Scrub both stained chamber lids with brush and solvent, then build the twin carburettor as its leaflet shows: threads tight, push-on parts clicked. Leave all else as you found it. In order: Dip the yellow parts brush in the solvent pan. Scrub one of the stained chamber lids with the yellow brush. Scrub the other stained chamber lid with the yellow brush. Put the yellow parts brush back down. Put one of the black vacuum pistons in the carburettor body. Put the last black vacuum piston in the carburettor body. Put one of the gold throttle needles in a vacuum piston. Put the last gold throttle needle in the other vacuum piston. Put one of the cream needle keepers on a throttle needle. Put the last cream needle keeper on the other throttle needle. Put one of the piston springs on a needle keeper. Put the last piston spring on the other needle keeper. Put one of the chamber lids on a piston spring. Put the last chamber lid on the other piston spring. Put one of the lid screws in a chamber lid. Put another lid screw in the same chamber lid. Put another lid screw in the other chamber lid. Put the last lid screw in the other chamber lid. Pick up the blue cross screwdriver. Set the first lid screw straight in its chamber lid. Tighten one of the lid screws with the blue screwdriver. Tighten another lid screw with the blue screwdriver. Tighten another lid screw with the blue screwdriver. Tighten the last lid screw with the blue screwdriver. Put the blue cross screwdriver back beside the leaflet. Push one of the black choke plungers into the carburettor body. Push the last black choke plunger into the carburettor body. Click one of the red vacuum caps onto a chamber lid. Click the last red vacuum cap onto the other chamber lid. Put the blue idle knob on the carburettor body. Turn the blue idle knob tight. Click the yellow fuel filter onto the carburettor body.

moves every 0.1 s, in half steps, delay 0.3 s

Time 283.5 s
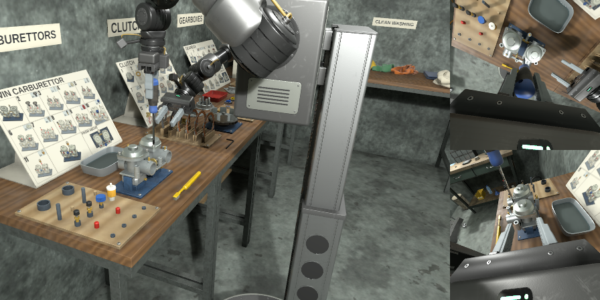C524 R457607543467542416407500537048e521551644 L453576513496600500491500600032e453466464

L503500497500382500500
L505500497500384500500e487516496
L505500497500382500500
L505500497500384500500
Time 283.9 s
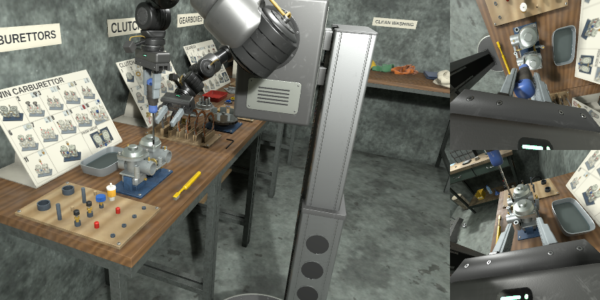C524 R458607543467542416407500537048e521551644 L453575512498600497418500558032e450469463

L504500499500382500500e482518489
L504500501500384500500
L503500503500382500500
L503500503500382500500
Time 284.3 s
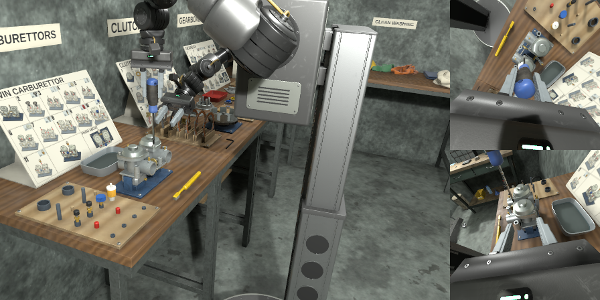C524 R458607543467542416407500537048e521551644 L454576512501600496403500476032e446473461

L503498503500382500500e487516488
L503498503500384500500
L501500502500382500500
L501500504500384500500
